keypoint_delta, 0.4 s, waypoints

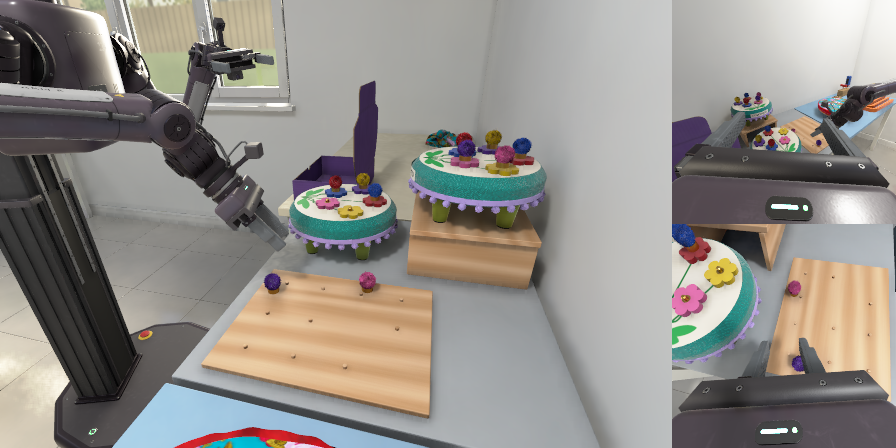R -113 300 563, 63 78 2, 2 0 -100, 42. L -216 11 934, 64 7 -77, -77 12 -63, 110. Base. Camera 414, -1 44 90, 100 2 0

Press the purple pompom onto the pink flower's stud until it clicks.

R471541475500503495496503495 L500500500500500500500500500 B500500500
